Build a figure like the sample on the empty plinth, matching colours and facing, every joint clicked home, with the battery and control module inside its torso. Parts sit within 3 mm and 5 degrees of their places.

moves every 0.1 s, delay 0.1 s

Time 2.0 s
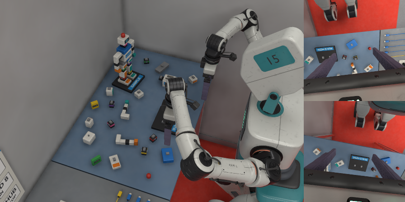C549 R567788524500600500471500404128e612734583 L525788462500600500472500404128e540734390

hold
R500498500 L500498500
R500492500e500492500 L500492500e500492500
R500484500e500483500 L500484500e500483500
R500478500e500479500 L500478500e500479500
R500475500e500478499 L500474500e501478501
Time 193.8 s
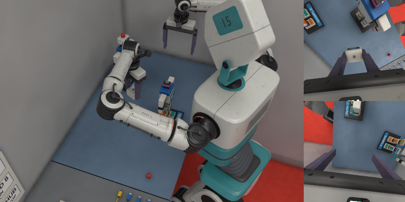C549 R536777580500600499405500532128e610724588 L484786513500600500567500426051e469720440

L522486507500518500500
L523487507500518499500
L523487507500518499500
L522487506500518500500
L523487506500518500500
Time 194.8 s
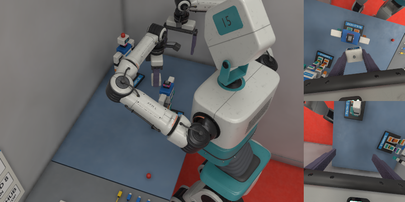C549 R536777580500600499405500532128e610724588 L509772521500600500501500400051e476713454

L523495505500518500500
L519501504500517500500e507498509
L513507502500514499500
L507505501500508499500
L502502501501503500500
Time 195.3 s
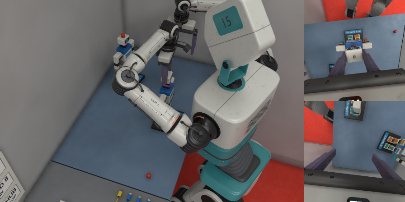C549 R536777580500600499405500532128e610724588 L520772523500600499469500405051e480713460

hold
hold
L499503500
L499507500
L500510500
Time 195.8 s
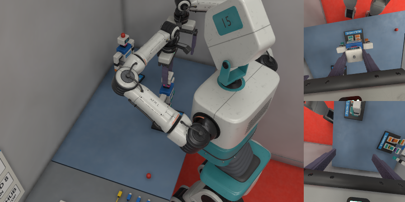C549 R536777580500600499405500532128e610724588 L520773523500600500467500406051e480713460

L500511499
L500513500
L499516500
hold
hold
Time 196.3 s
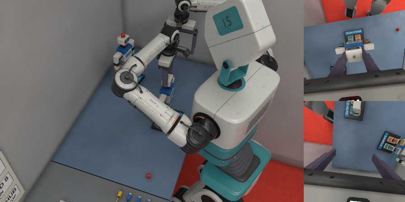C549 R536777579500600499405500532128e610724588 L520776523500600501467501406051e479715460

hold
L500505500
L500499500
L500497500
hold
hold
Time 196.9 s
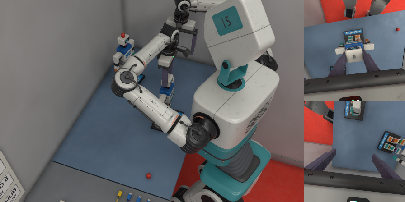C549 R536778580500600499405500532128e610724588 L520776523500600500467500406051e480715461

hold
L500498500500500500515
hold
hold
hold
L500499500
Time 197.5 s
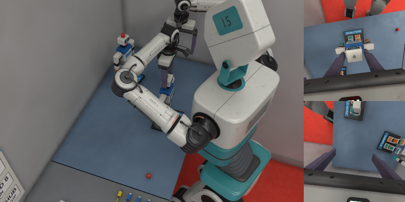C549 R536777580500600499405500532128e610724588 L520776523500600500467500406066e480715460

hold
L500499500
L500489500
L500477500
L500473498
L499475494
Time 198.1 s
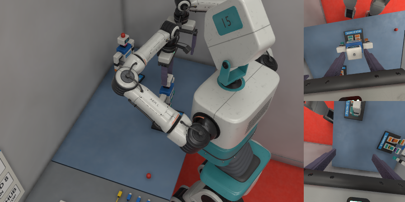C549 R536777580500600499405500532128e610724588 L520770524500600500467500406066e481713460

L495480482500501498500
L492488470499503496500
L488500459498504496500e481505466
L487510454497504495500e478511460
L487517454497505495500e478518459
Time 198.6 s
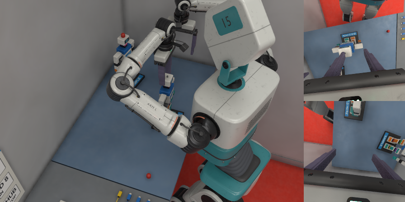C549 R536777580500600499405500532128e610724588 L517762511504600499463501407066e476711449

L486523456497505495500e481522460
L487528458496504495500e484524460
L488531460496504495500
L488533462496505495500
L488535463497505495500
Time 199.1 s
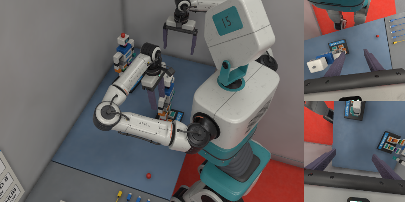C549 R536777580500600499405500532128e610724588 L510775487514599494456501410066e466723426

L488537465497504495500
L488537467496504495500
L489538468496505496500e503520468
L490540469497505496500e506518470
Re500499500 L490541471497504496500e507518472
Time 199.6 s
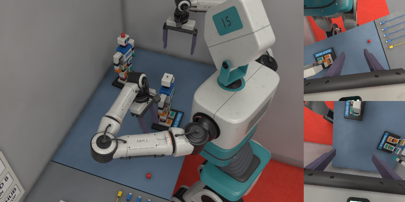C549 R536777580500600499405500532128e610724588 L504796468523597487448500415066e465738405

L490541472497504496500
L490542473497505496500
L491543474496505496500
L493541477496504497500
L495538480497503498500
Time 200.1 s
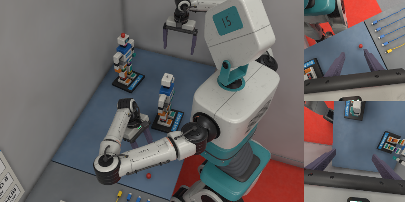C549 R536777580500600499405500532128e610724588 L499819452530593479440501420066e469747392

L497530485498502498500
L499522490499502499500
L500512495
hold
hold
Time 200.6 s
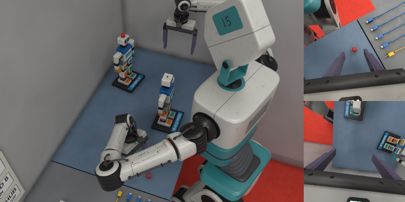C549 R536777580500600499405500532128e610724588 L497834445532591474437500422066e470752390

hold
L502508499501499501478
L505517497
L507520495e500503501
L507519495
